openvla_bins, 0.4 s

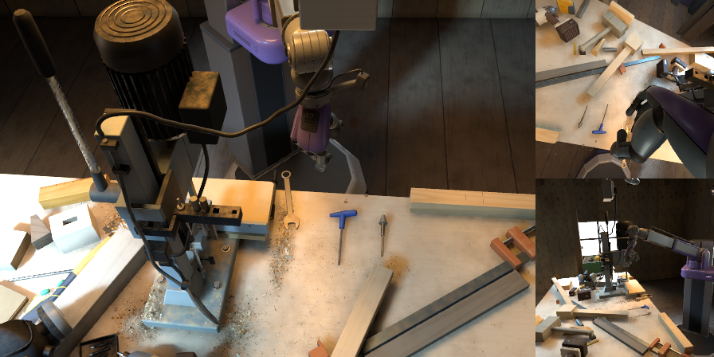R 130 -61 1100, 41 23 88, -33 94 -9, 12, tips 17 25 104, 17 69 105, 7 36 86, -9 32 78, -18 32 70. Camera 1174, -10 -63 -77

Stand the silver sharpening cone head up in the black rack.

153 152 167 149 149 179 37 128 128 128 128 128 128 128 128 128 128 128 128 128 128 128
